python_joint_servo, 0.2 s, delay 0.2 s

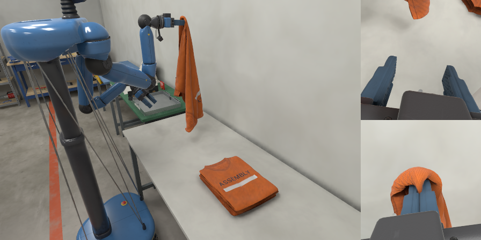R joints -32 54 126 -32 -95 0, 603 -31 808, 100 -1 -9, -1 -100 1, 5. L joints -6 -18 139 27 -83 -33, 406 81 309, 50 -50 -71, -71 -71 0, 67. Torso joints 830. Base. Camera -55 -1251 902, 40 79 -46, 88 -47 -5
right.servo_j([-0.554, 0.942, 2.195, -0.560, -1.655, -0.005])
right.gripper.move(0.005)
left.servo_j([-0.107, -0.314, 2.418, 0.465, -1.454, -0.577])
left.gripper.move(0.067)
torso.move(0.830)
base.move(0.000, 0.000, 0.000)

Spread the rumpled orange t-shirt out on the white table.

right.servo_j([-0.555, 0.941, 2.194, -0.562, -1.652, -0.004])
right.gripper.move(0.000)
left.servo_j([0.121, -0.198, 2.478, 0.701, -1.618, -0.659])
